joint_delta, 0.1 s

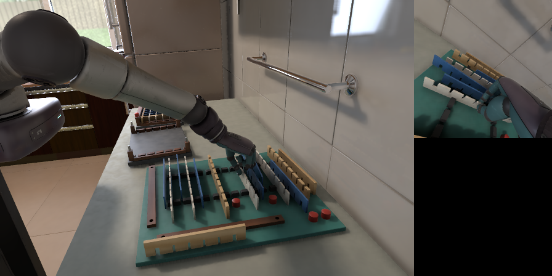R joints 44 83 60 93 47 -44 -94, 653 -20 47, 8 0 -100, 99 -12 8, 0, tips 15 39 124, 17 53 126, 6 44 70, -10 40 63, -20 38 57. Torso joints 741. Base. Camera 490 -651 437, 10 91 -40, 99 -13 -6

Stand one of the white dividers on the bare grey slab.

R506473513514532495485500t501508497i502491497m500500500r500500500l501500500
